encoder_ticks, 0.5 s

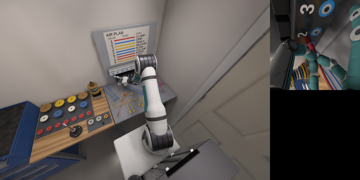R joints 16 49 101 113 44 84, 752 -28 88, 74 46 -49, -67 52 -52, 6, tips 0 -9 131, 95 -31 142, 9 8 132, -8 8 133, -95 -31 142. Torso joints 738. Base. Camera 13 151 820, 57 -29 -77, -45 -89 0
2229,2607,3203,3330,2553,3005,6,0,-9,131,95,-31,142,9,8,132,-8,8,133,-95,-31,142,738,0,0,2048

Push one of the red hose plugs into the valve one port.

2232,2599,3217,3330,2556,3000,18,0,-19,132,107,-35,134,11,15,132,-11,15,133,-108,-35,133,738,0,0,2048
